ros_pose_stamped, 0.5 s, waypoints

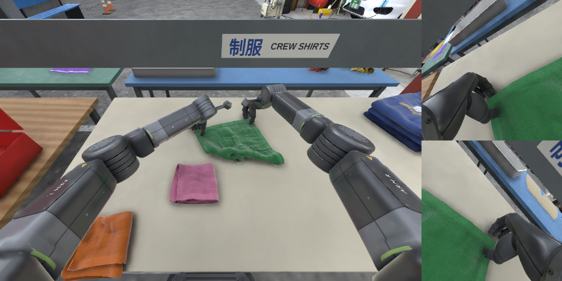R 720 -186 815, -3 -1 -100, 95 31 -3, 34, tips 15 22 124, 21 71 125, 4 72 125, -13 72 122, -28 74 109. L 642 49 815, -3 -1 -100, -91 -41 3, 33, tips 15 -23 124, 21 -71 125, 4 -72 125, -12 -72 121, -28 -75 109. Base. Head 0 45. Camera 104 -1 1355, 66 0 -75, 0 -100 0
right_pose: {position: {x: 0.7199, y: -0.1857, z: 0.8154}, orientation: {x: -0.588, y: -0.809, z: 0.013, w: 0.011}}
right_gripper: {position: 0.0344}
right_thumb: {thumb_x: 0.0146, thumb_y: 0.0222, thumb_z: 0.1241}
right_index: {index_x: 0.0207, index_y: 0.0715, index_z: 0.1252}
right_middle: {middle_x: 0.0044, middle_y: 0.0717, middle_z: 0.1251}
right_ring: {ring_x: -0.0127, ring_y: 0.0720, ring_z: 0.1216}
right_little: {little_x: -0.0278, little_y: 0.0739, little_z: 0.1094}
left_pose: {position: {x: 0.6424, y: 0.0488, z: 0.8153}, orientation: {x: 0.839, y: -0.544, z: -0.010, w: 0.013}}
left_gripper: {position: 0.0335}
left_thumb: {thumb_x: 0.0147, thumb_y: -0.0228, thumb_z: 0.1239}
left_index: {index_x: 0.0208, index_y: -0.0710, index_z: 0.1250}
left_middle: {middle_x: 0.0042, middle_y: -0.0716, middle_z: 0.1250}
left_ring: {ring_x: -0.0124, ring_y: -0.0722, ring_z: 0.1212}
left_little: {little_x: -0.0280, little_y: -0.0746, little_z: 0.1091}
base: {forward: 0.0000, left: 0.0000, turn_left: 0.000}
head: {pan: 0.000, tilt: 0.786}

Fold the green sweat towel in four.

right_pose: {position: {x: 0.7143, y: -0.1880, z: 0.8131}, orientation: {x: -0.587, y: -0.809, z: 0.013, w: 0.010}}
right_gripper: {position: 0.0202}
right_thumb: {thumb_x: 0.0147, thumb_y: 0.0286, thumb_z: 0.1242}
right_index: {index_x: 0.0207, index_y: 0.0637, index_z: 0.1252}
right_middle: {middle_x: 0.0044, middle_y: 0.0619, middle_z: 0.1252}
right_ring: {ring_x: -0.0127, ring_y: 0.0622, ring_z: 0.1216}
right_little: {little_x: -0.0278, little_y: 0.0632, little_z: 0.1094}
left_pose: {position: {x: 0.6375, y: 0.0471, z: 0.8132}, orientation: {x: 0.839, y: -0.545, z: -0.010, w: 0.012}}
left_gripper: {position: 0.0210}
left_thumb: {thumb_x: 0.0155, thumb_y: -0.0281, thumb_z: 0.1241}
left_index: {index_x: 0.0208, index_y: -0.0634, index_z: 0.1251}
left_middle: {middle_x: 0.0043, middle_y: -0.0638, middle_z: 0.1250}
left_ring: {ring_x: -0.0124, ring_y: -0.0643, ring_z: 0.1212}
left_little: {little_x: -0.0273, little_y: -0.0640, little_z: 0.1091}
base: {forward: 0.0002, left: 0.0000, turn_left: 0.000}
